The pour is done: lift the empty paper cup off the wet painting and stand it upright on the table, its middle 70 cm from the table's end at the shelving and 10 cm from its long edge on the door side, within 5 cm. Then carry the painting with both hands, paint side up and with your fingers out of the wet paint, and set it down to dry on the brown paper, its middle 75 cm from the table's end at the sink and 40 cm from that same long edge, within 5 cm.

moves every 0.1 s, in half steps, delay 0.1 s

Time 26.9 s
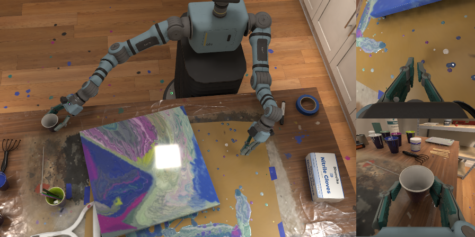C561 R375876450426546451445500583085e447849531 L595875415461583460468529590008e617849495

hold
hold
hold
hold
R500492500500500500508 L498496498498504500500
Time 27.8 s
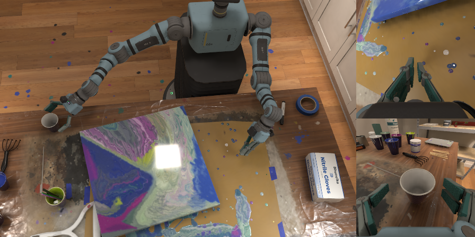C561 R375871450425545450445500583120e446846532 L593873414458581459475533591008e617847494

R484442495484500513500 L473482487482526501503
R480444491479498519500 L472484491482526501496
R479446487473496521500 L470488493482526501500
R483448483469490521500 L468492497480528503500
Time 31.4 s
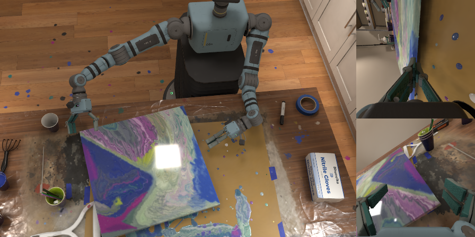C561 R414868431513549414411545511120e448844524 L555876423416540463537591517000e607865503

R508536496 L481530487
R512522494 L484522489
R516512493500498500500 L486512493
R522502503500492498500 L492504496
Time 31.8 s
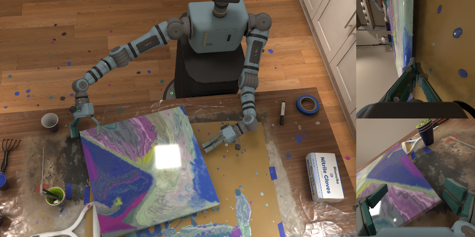C561 R415874430513549414411544511120e449846524 L551881421416540463537591517000e606862502

R529498515502488496500 L496500496
R535496529502480494500 L506498496500496498500
R539494537502474492500 L516500497500494500500
R542492542504472490500 L526500495500490500500
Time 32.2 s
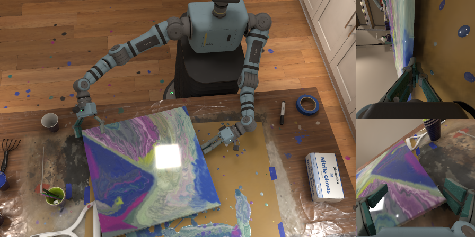C561 R421874434524549416412547502120e447846528 L551882420417541462537591518000e606862502

R546492544506470488500 L530500493500490500500
R546490544507470486500 L532500493500490500500
R546490544507472486500 L534500493500490500500
R548490542509474486500 L536500491500490500500
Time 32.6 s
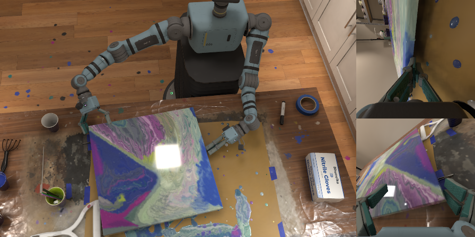C561 R429873443544548424417555488120e446844530 L558882419420541456536591520000e608866504

R548492542513476483500 L538500489500490500500
R548490540515476483500 L538498487500492502500
R547492538515478483500 L538498487500492500500
R551492536515478483500 L537500485498492500500
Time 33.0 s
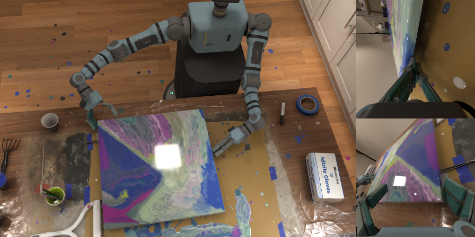C561 R438872451560549437426565481120e446843530 L565882416423541451534591523000e612867504

R551492534515478485500 L537500485498490500500
R553492534517478485500 L537500483500490500500
R553492532518478487500 L537498483500490500500
R553494530516478489500 L537498483500490500500
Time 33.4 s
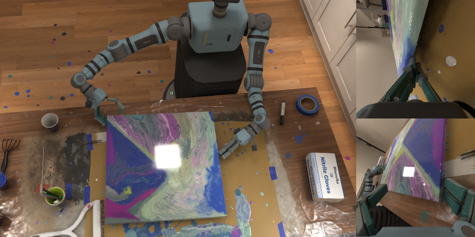C561 R448871457573549452436574480120e446843530 L573882413426541446533591524000e616866503

R547496528514478491500 L533500485500490500500
R537496523510482494500 L526502489500492500500
R525496515506488496500 L518500491500494500500
R514498507
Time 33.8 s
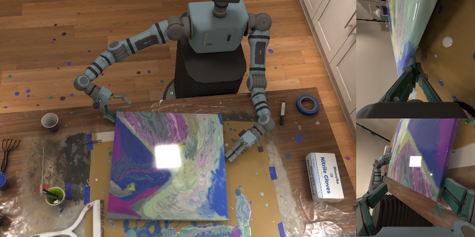C561 R456870462580549466443579479120e446844530 L579882410429541442531591526000e618866503

hold
R504498502500498498500
L500500500
hold
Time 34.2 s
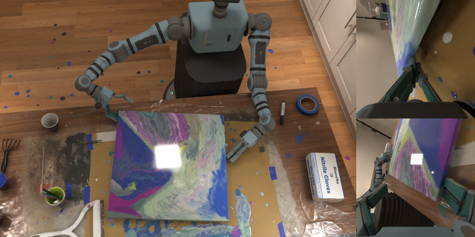C561 R457870463581549468444580479120e446844530 L580881409430541441531591527000e618866503

R500500500 L502500500
R496500500 L506500500
R490500498500502500500 L514498499
R480494499500506500500 L524488499
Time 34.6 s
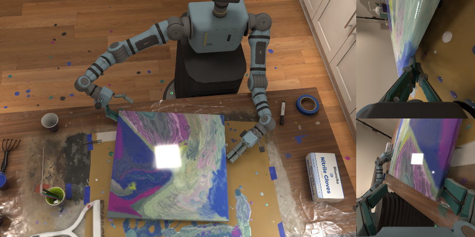C561 R456870463581548468444580478120e447845528 L581882409430541442531591527000e619866503

R472490495498512500496 L530474499
R467478483496518502500 L528458499498502498500
R467470469494524504487 L524450497496502494500
R470466451490528506500 L508456496494504490500
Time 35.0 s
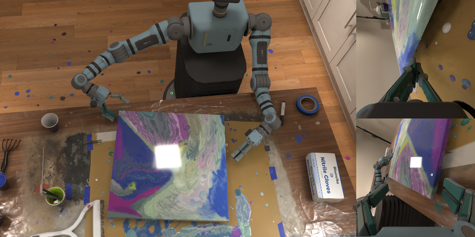C561 R450867461578548460442579483114e446842529 L587875409430541441532591525000e623863501

R471466433486530509486 L494464494491504484515
R475476419482532511500 L484474495487506480500
R479488411482532511491 L478482495485508479540
R484498405482532511500 L476488497487508476536
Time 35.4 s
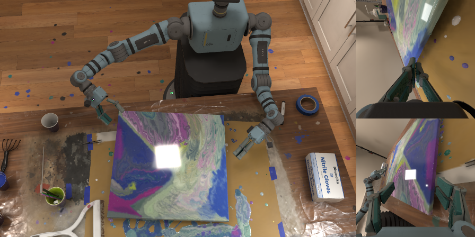C561 R445862447564548441434574488094e447842526 L585868408433545441544588517014e620860499

R488504400482532513500 L474488499487508476540
R492508394482532513500 L474486499485508475532
R496508394482534511500 L470486501487508474536
R498502402482532509500 L470488501489506476500
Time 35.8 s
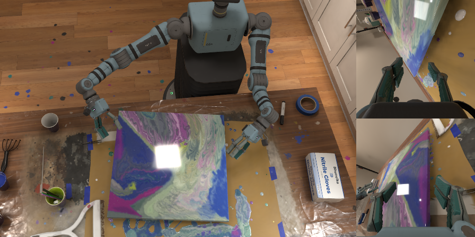C561 R444863426547545424427568495091e453847517 L580866408438551440560580506076e614858498

R501496416484528507500 L472488501489506480506
R500494438488522504500 L478490501491504486500
R500494458490516504500 L486492501494502490500
R499496480494510502500 L494496500
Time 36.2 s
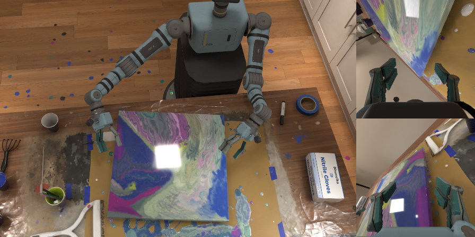C561 R444862411533540414424565501091e458849510 L574864408443554438570572499090e609857498

R500498492
hold
hold
hold
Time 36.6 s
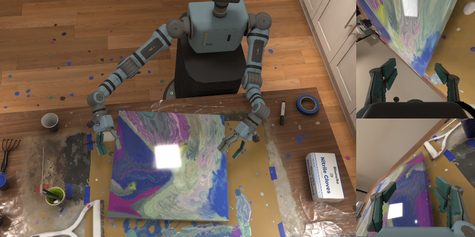C561 R444862409530538412424564502091e458850510 L574863408444554438571571498090e608857498

R504508496 L498508496
R510518490 L492518490
R515532481 L487532484
R517542477 L483542479
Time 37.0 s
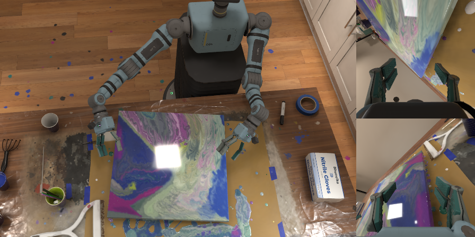C561 R446866407530538412424564502091e460851509 L572867406443554438571571498090e608856498

R519544477 L479544477
R521534479 L477536481
R523520481 L477520485
R523508485 L478508489
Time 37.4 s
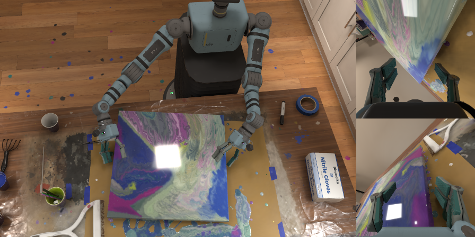C561 R451873403530538412424565502091e465853505 L567875401443555438571571498090e607851496

R518498491 L482496493
R514492497 L486490497
R508486500 L492484500
R506478500 L496478500
